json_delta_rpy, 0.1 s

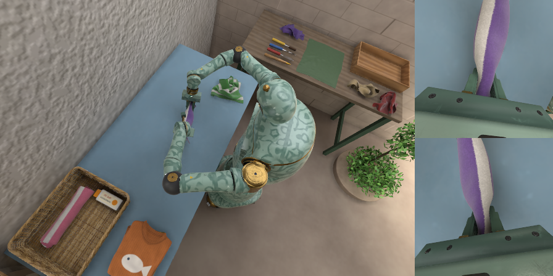R 501 -134 76, -10 41 -91, 97 24 0, 24. L 465 23 77, 8 -40 -91, -98 -18 0, 25. Base. Camera 268 528 1148, 5 -44 -90, -93 -35 12

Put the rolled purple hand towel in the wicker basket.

{"right": {"position": {"x": 2.3, "y": 5.3, "z": 10.5}, "rotation": {"roll": -0.6, "pitch": -0.1, "yaw": -1.6}, "grip": 0.19}, "left": {"position": {"x": 6.3, "y": 5.7, "z": 10.5}, "rotation": {"roll": 0.5, "pitch": 0.1, "yaw": -1.0}, "grip": 0.19}}
